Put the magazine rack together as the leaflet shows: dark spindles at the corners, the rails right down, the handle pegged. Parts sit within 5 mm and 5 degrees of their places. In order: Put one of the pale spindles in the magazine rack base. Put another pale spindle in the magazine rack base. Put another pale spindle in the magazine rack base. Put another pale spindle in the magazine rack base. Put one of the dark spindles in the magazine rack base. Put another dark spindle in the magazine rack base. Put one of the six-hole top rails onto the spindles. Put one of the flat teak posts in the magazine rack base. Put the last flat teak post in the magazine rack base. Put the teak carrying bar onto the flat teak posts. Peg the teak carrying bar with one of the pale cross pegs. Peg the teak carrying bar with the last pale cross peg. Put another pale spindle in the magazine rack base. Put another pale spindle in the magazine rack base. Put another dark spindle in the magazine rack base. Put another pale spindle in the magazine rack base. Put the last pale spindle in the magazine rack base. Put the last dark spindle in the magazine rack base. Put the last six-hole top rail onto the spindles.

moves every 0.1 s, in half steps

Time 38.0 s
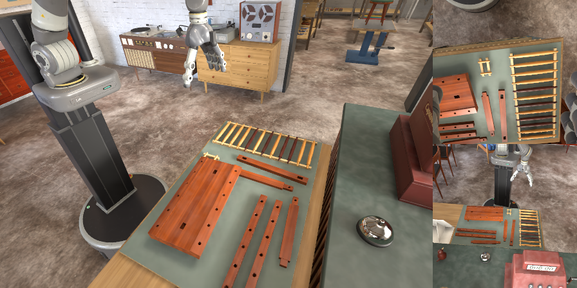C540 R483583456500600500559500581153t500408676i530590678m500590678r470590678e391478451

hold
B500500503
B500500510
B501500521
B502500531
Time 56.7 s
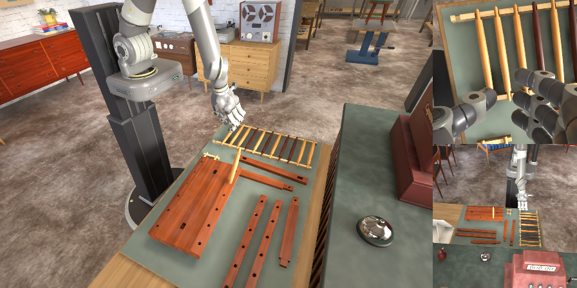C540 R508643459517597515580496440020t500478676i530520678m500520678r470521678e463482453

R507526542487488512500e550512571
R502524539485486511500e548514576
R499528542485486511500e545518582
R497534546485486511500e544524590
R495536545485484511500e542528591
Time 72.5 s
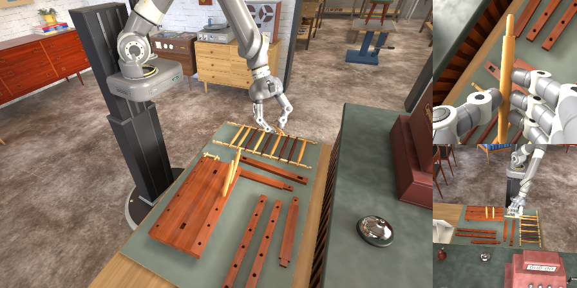C540 R545615410530585458405527486008t500485674i530516677m500516677r470515678e478490494

R415462454478482496500
R416466450478482496500
R418470447478482496500
R420474445478482496500
R427478446478484496500e443474443
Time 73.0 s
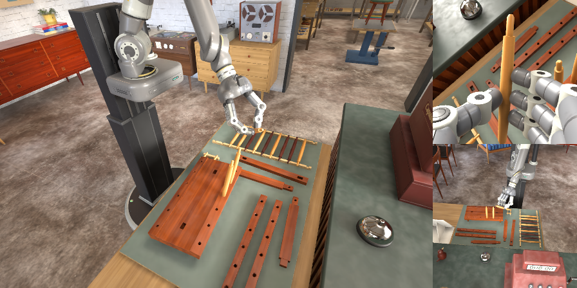C540 R522605395542573447410525463008t500485674i530516677m500516677r470515678e456474476

R431480445480484496500e457484455
R435486440477484498500e467492453
R432490433476484495500e481500450
R431496424474482494500
R434502421472482494500
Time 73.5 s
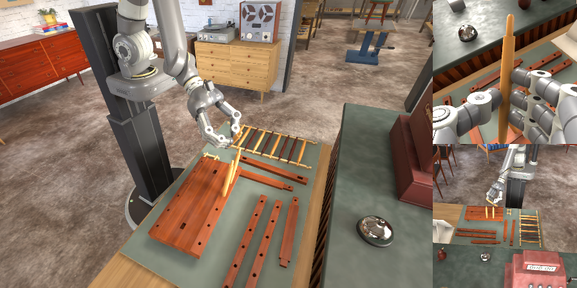C540 R503602377555558440419518444008t500485674i530516677m500516677r470515678e449473462

R442510417472484494500
R450516412471484493500
R458526411469484490500t500523489i500485494m500484494e552574387
R466534412468484490500e545590378
R474542417468484490500e528600373
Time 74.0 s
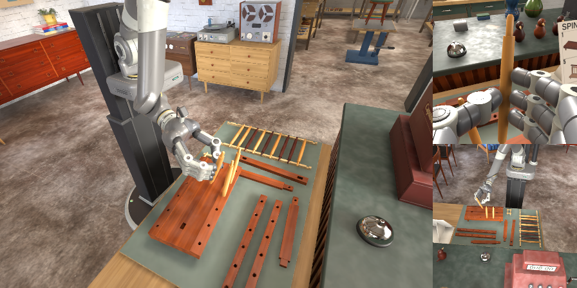C540 R492608353568536436431505428008t500485675i530515677m500515677r470515678e460490434

R480548424470486488500e507606376
R487558435473488487500e496610385
R492570448478490489500e488612399
R496564466485494494500e487588428
R498544484493498497500e492556460
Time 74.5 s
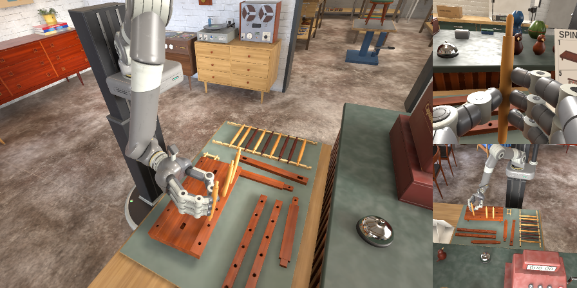C540 R489624339577518439438496422008t500485675i530515677m500515678r470515678e459517406

R499522497e498528484
hold
hold
hold
hold
R497510501497500501500
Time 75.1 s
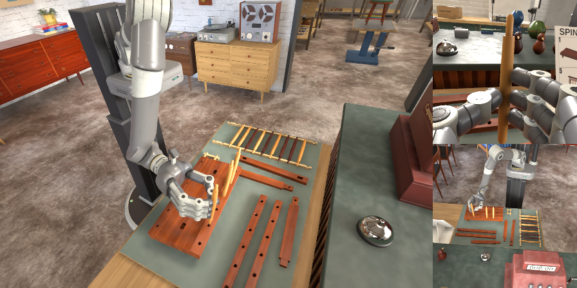C540 R489626339577517438438495422008t500485675i530515677m500515678r470515678e458521404

R494520504
R492526503
R495528502
R497526501
R496522500
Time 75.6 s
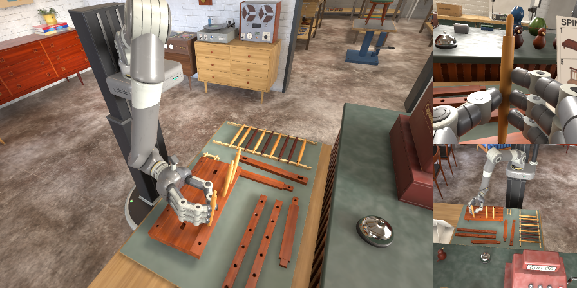C540 R487634339577517438438495422008t500484675i530515677m500515678r470515678e457527400

R497512501
hold
hold
R500502500t500513495i500493497m500492497r500492497
Rt500499500i500500501m500499500r500499500e506506500
Rt500499500i500502500m500501500r500501500
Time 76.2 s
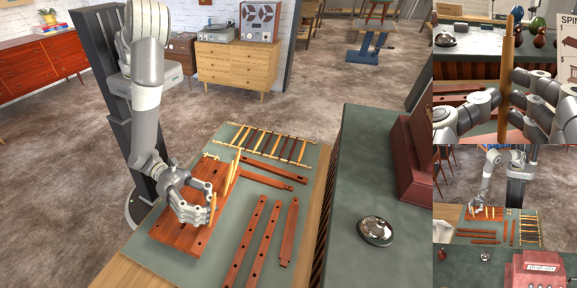C540 R487634339577517438438495422010t500483675i530516678m500516678r470515678e457529399

Rt500498500i500503500m500503500r500503500
Rt500497500i500504500m500504500r500504500
R497500501t500493500i500506500m500507500r500508500
R490498509t500493500r500506500
R480494518i500504500
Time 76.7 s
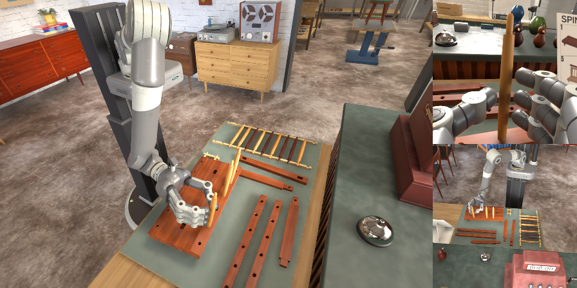C540 R486635340577517438438495422023t500477675i530522678m500522678r470522678e457528399

R475488525
R480478531504502500500r500501500
R495456541511504500500e510442534
R513436550518504503500
R528426556525506503500
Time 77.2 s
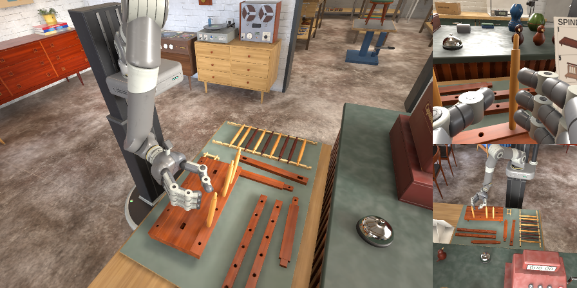C540 R483625350575523438436500423027t500474675i530524678m500524678r470524678e457515406

R533424554527506502500t500502500i500498500m500498500r500497500
R537428553530508501500t500504499m500498499r500498499e506390616
R542434551530510501500t500501500i500499500m500499500r500498500e493398622
R550436554530510501500t500505498i500498499m500497499r500497499e476402624
R556438554530512501500t500513495i500493498m500493498r500493498
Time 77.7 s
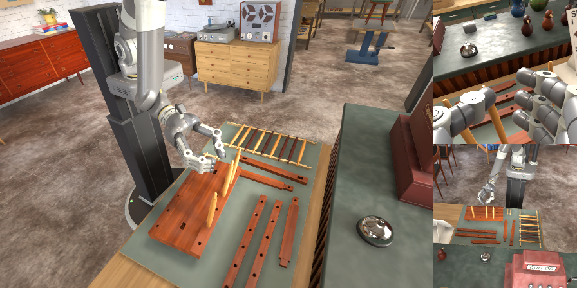C540 R494606365570540440430520432022t500477675i530522678m500522678r470521678e457485438

R564444555532514502500t500501500i500499500m500499500r500499500
R571454555533514502500t500506498i500496499m500497499r500497499
R576468553533516502500t500494503i500502501m500502501r500503501
R581482551532518502500m500502501r500502501
R584496550531520503500
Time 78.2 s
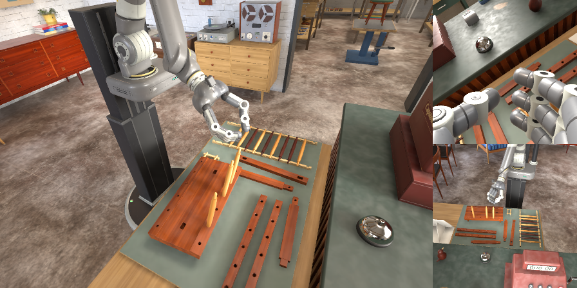C540 R514596381561558446421538452017t500480675i530519677m500520677r470519677e444471462

R586510549530522505500i500501501m500501501
R586524549530522505500
R586536549528522506500
R585544546527522508500
R583548547525520508500
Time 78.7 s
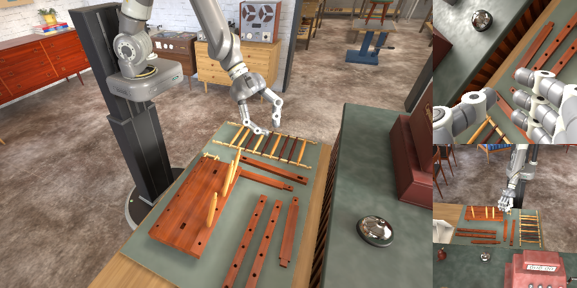C540 R538604394546575453412543482020t500478675i530521678m500521678r470520678e459476471

R579552546524520509500
R575556544524520511500e588560545
R574558546522520511500e581564534
R570560546521520512500
R569562548523518513500
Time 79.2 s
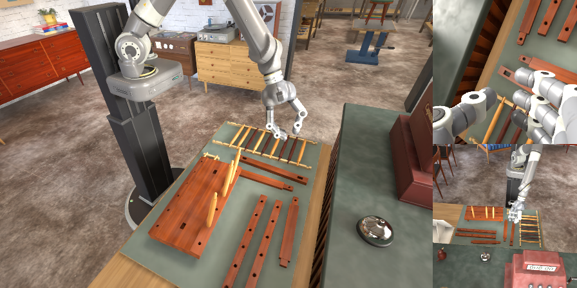C540 R559620408529589464407535510020t500478675i530521678m500521678r470520678e483493482

R567564549525518514500
R564564551525518514500
R561564552525518514500
R559564553527518515500
R556564554528518515500
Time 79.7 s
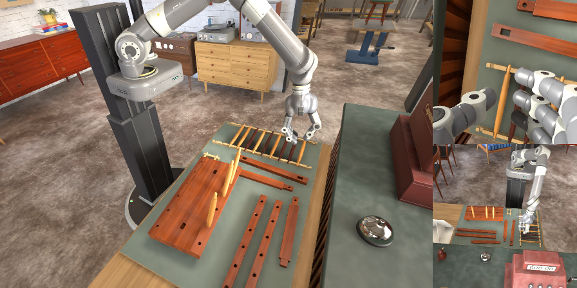C540 R577638423510598483407515533020t500478675i530521678m500521678r470520678e501518482

R551564550527516515500
R544568547523512513500
R533562536516510508500
R520546521509506504500
R507526509
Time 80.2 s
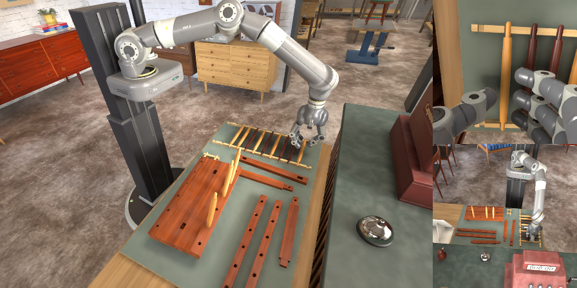C540 R587655435497600500411498545020t500478675i530521678m500521678r470520678e510542475

hold
R501500498
R501498498501500498500
hold
hold
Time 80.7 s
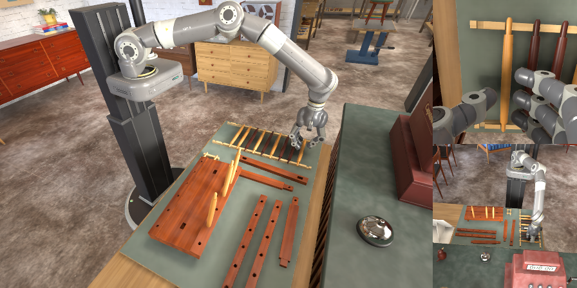C540 R588656435498600500411498545020t500478675i530521678m500521678r470520678e510543474

hold
hold
R499500497
hold
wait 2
R500512500
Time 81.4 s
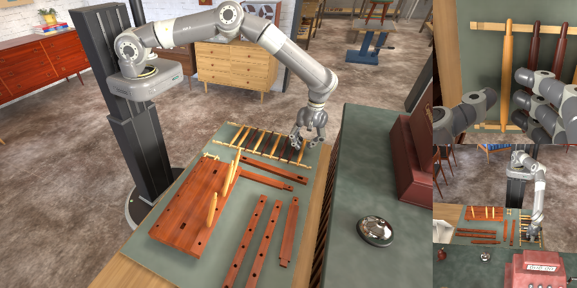C540 R588656435498600500411498545020t500478675i530521678m500521678r470520678e510542474

R500524500
R500536500
R499540502
R499534502
R500520500t500503500i500495500m500496500r500497500
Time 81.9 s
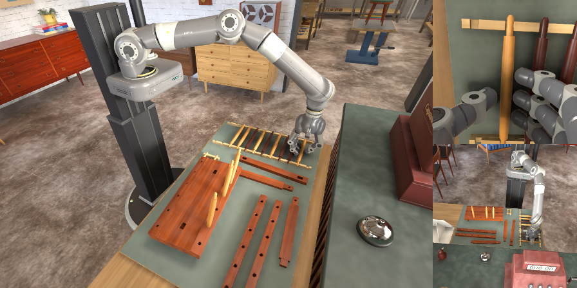C540 R587665435498600501411498545020t500478675i530521678m500521678r470520678e511549473

R500510500t500504500m500495500r500496500
Ri500495500m500496500r500496500
R500504500t500504500i500500499m500501500r500501500
Rt500499500i500499500m500499500r500501500
R500504500t500509496i500494498m500494498r500495498
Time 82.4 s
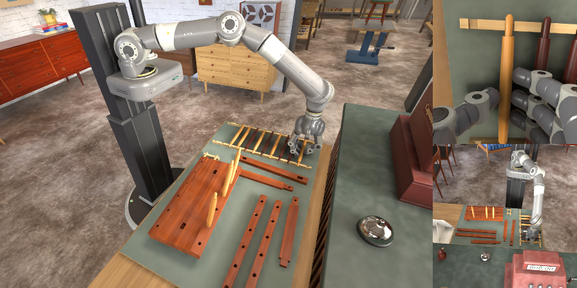C540 R587666435498600501411498545013t500481676i530517678m500517678r470518678e511550473

Rt500519491i500487496m500488496r500489496
R500504500t500527487i500484494m500484494r500485495
Ri500485494r500486495
Ri500485494
R500500500
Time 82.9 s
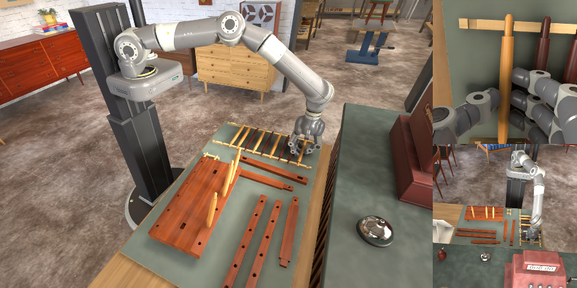C540 R587666435498600501411498545009t500483675i530515678m500515678r470515677e511550473

R500488500
R498472499500498500500
R489446496496494499500
R476430489491490495500
R462422483484484492500
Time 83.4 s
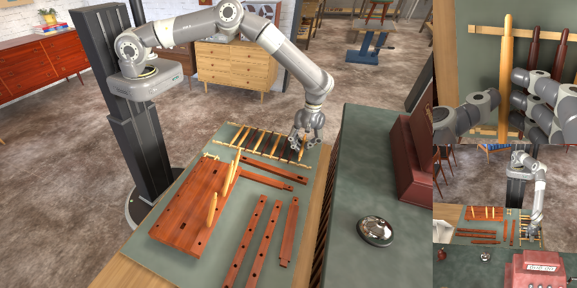C540 R585656434501600498409502541009t500483675i530515678m500515678r470515677e509538476

R446426475478478489500e461386540
R442432473476476489500e456394536
R441440471476474491500e452408535
R440444468474474490500e450416530
R438444467474474490500e446420522
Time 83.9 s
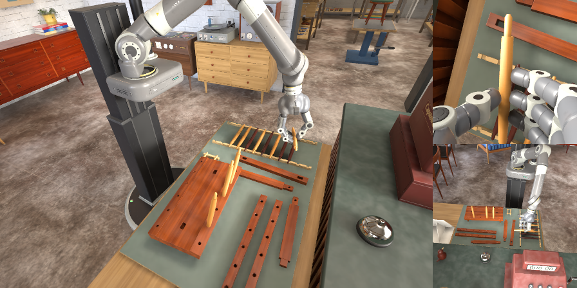C540 R570638425515596477403519516009t500483675i530515678m500515678r470515677e496509486

R431444462476476491500
R428446459476476491500
R425448456474474490500
R421448454476474491500
R420450452476476491500
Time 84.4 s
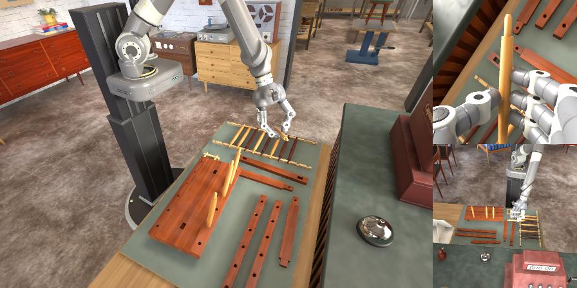C540 R550622414533586462406530486008t500484674i530515678m500515678r470515677e478488484

R418452447476476491500
R418456445476476491500t500515492i500493498m500487495r500494498
R417460444476478491500t500492506i500508506m500500502r500507506e432460450
R434470455481482493500t500494506i500506506m500498502r500506506e448474463
R470488478m500497501r500503504
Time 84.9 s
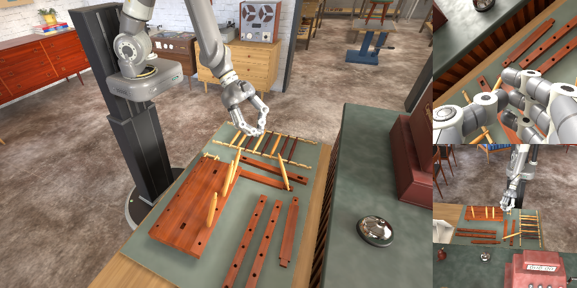C540 R528610399550573453414532459000t500491674i530506677m500513678r470507677e459476471

Rt500500502m500494500
Rt500504498i500497499m500496498r500497499
Rt500516492i500492496m500490495r500492496
R498500499500500500500t500516492i500492496r500491496
R500500500t500509496i500497499m500493498r500496499
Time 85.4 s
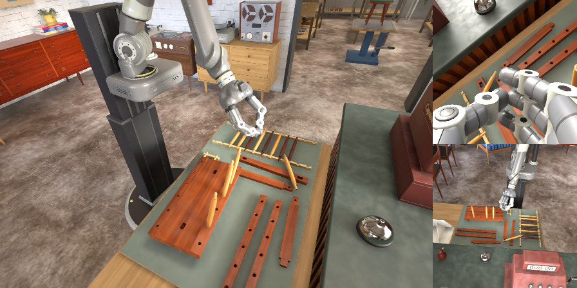C540 R527610398550573453415532458000t500494674i530500675m500512678r470501675e458476470

Rt500501500i500503502m500495499r500503502
Rt500497501i500506503m500497499r500506503
hold
Rm500497499
Ri500501500m500497499
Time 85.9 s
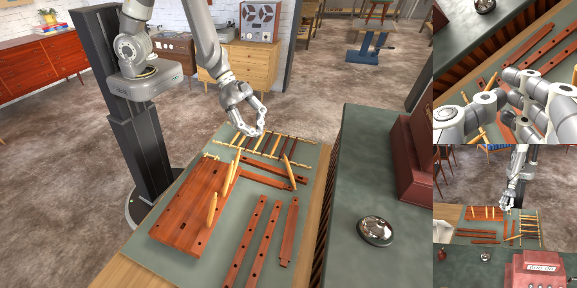C540 R528610398550573453415531458000t500491675i530505678m500512678r470505677e458476470

R506500500502500501500t500501499
R516500502504502501500
R537514504510506508500m500497499
R557532507516510513500
R571550510522514515500t500499500i500502500m500499499r500502500
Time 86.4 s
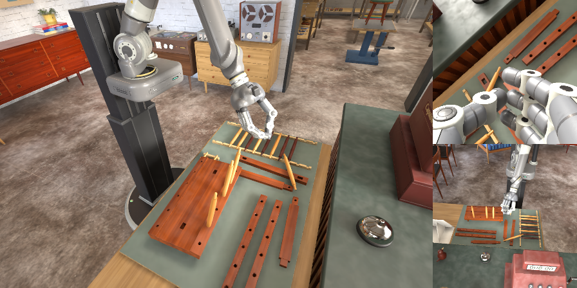C540 R537615400542580458410529466000t500491675i530505677m500511678r470505678e464479470

R575560510525516518500t500492501i500509501m500505500r500509501
R574564509527514519500t500487501i500515501m500509500r500515501
R569566510527514519500t500487501i500514501m500510500r500514501
R559566508527514519500r500509500
R551560507527514519500t500495500
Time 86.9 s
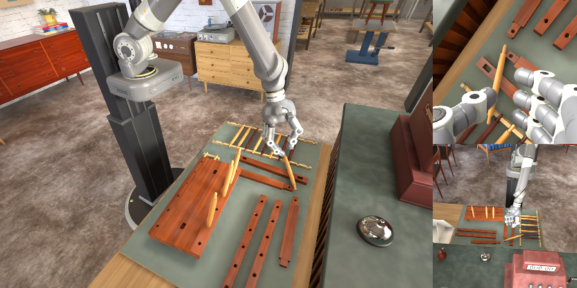C540 R556634403520595476402517487021t500477676i530521678m500521678r470521678e485497464

R539554504527514519500e546570449
R528550500528514517500e536570445
R524550499528512517500e535576449
R527554502526508516500
R523548502517506511500
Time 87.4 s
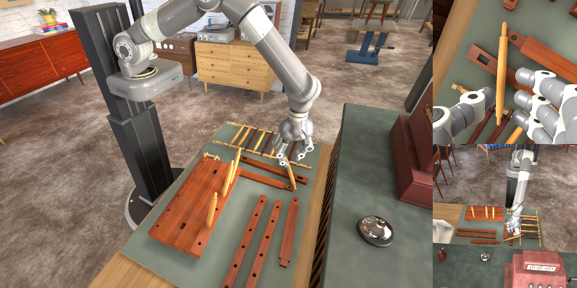C540 R564649404501600499400501500023t500476676i530522679m500522678r470522678e497519451

R513538501509504504500
R504520500
R500506500500500500500
hold
hold
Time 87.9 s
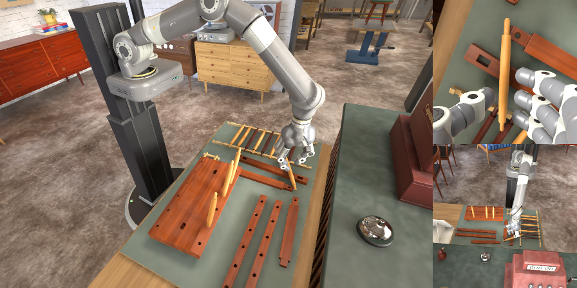C540 R565653404500600501400500501023t500476676i530522679m500522678r470522678e499525448

R500500500
hold
hold
R501500503
hold
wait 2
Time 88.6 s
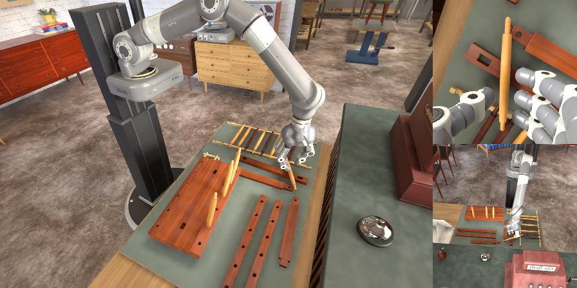C540 R565653404500600501400500501023t500476676i530522679m500522678r470522678e499525448

R501512498
R501526498503500499500
R501536498
R499538497
R498534499
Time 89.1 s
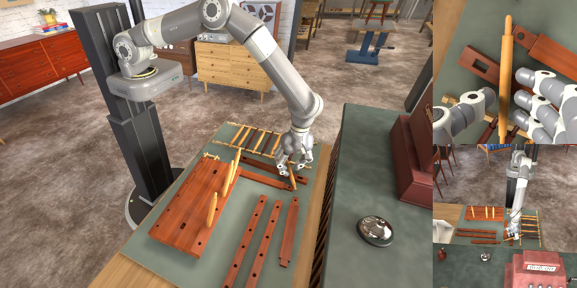C540 R565661404500600502400500501023t500476676i530522679m500522678r470522678e500531447

R500522500t500504500i500495500m500496500r500495500
R500512500t500505500i500494500m500495500
Rt500505500i500494499r500495500
Rt500505500i500494499m500495500r500494500
R502506501500498500500t500505500i500494500m500495500r500495500
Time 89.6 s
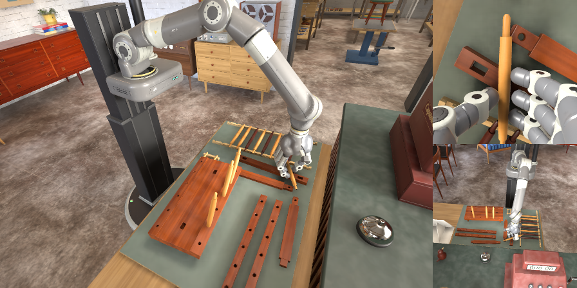C540 R565663404500600502400500501015t500481676i530515678m500518678r470516679e501533446

Rt500499500i500499500r500499500
Rt500500499i500501499m500496500
R500506500i500501499m500495500
hold
Rt500507498i500496499m500498499r500495498
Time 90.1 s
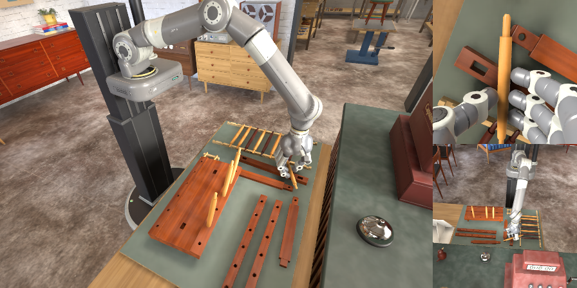C540 R565663404500600502400500501012t500480676i530516678m500515678r470515679e501533446

Rt500518493i500491497m500493497r500490496
Rt500527487i500486495m500488495r500485494
Rt500528486i500485494m500486495r500485494
Rr500485494
Rm500486494
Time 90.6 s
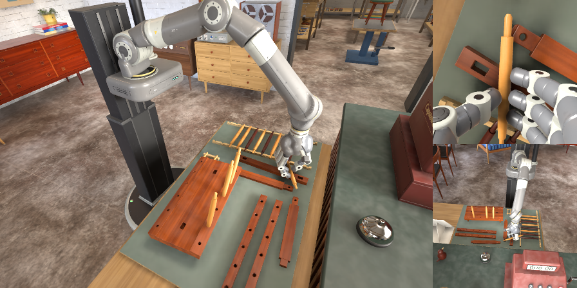C540 R565663404500600502400500501008t500484675i530514678m500514677r470513678e501533446

Rt500525487i500484494
R500504500
R498492499
R497474501
R490450503496498499500t500520490i500485493m500489496
R483428504491496495500t500513494i500495498m500491497r500494498
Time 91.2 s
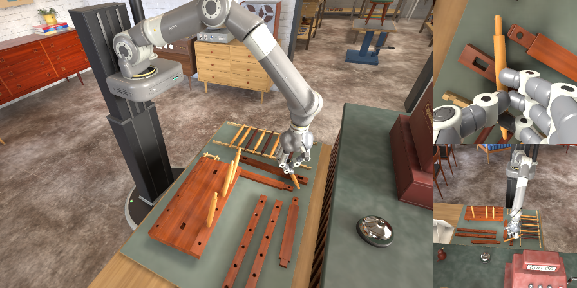C540 R565657404501600501400501500000t500495670i530500672m500512676r470500673e499527448

R467414507485490490500t500513494m500488497
R452418507481484488500t500493506i500508507m500499502r500507506
R466450504486490492500t500494506i500507506
Rt500497504m500496501
Rm500495500
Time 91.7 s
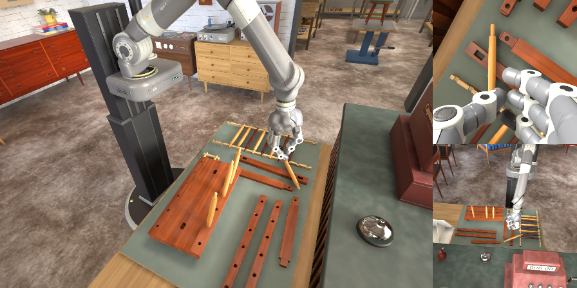C540 R557641405510599489401509491000t500490676i530506678m500512679r470505678e491507456

R503502499t500501499i500499500m500498499r500500499
Rt500510496i500496498m500494497r500496498
Rt500505498i500498499m500497498r500498499
Rt500502499i500501500m500498499r500500501
R503498499i500502501
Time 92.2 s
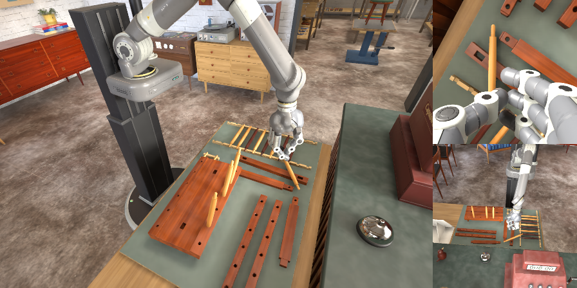C540 R557641405509599490401508492000t500493675i530504677m500512679r470504677e491507456

R510490497502498501500
R523490496504496501500t500501500r500501500
R539506494507494505500t500496500i500506500m500501499r500506500
R544528491510492506500t500488501i500513501m500507500r500513501
R527552496512496509500t500485501i500516501m500510500r500516501
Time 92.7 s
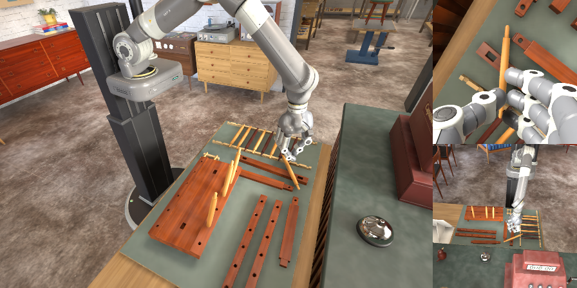C540 R565642404506600495401505487003t500488675i530510678m500514678r470510678e495515452

R508562501510502508500r500512500
R501548503506506507500t500493500i500506500
R500528500503506503500
R500512500
hold
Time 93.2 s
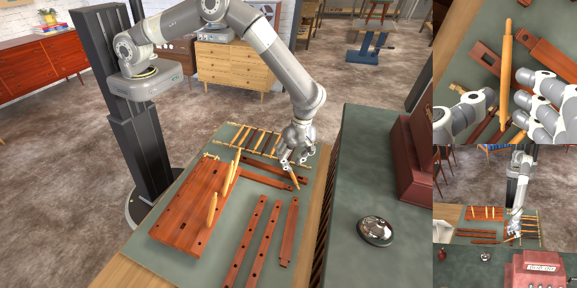C540 R566653404500600501400500491023t500476676i530522678m500522678r470522678e499526449

hold
hold
R500512500
R500526500
R500536500
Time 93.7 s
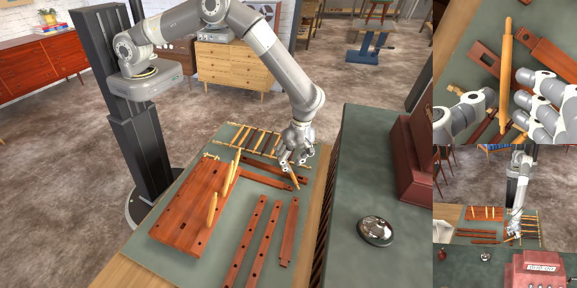C540 R566656404500600501400500491023t500476676i530522678m500522678r470522678e500528448

R501538498
R498532499
R500522500t500504500i500495500m500495500r500496500
R500512500t500505500m500494500r500495500
R500508500t500505500i500494500m500495500
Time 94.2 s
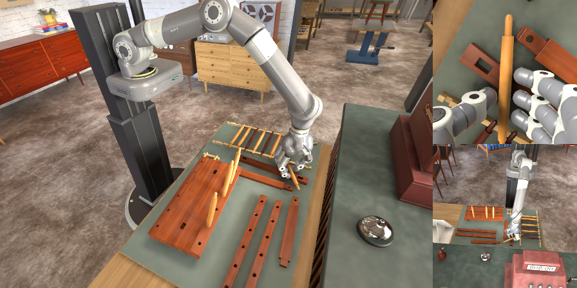C540 R566663404500600500400500491018t500479676i530519678m500520678r470519678e501533447

Rt500505500i500494500m500495500r500495500
Rt500505500i500494500m500495500r500495500
Rt500500499i500499500r500499500
Rt500500499m500495500r500501499
Rt500503499i500497499m500499500r500498499
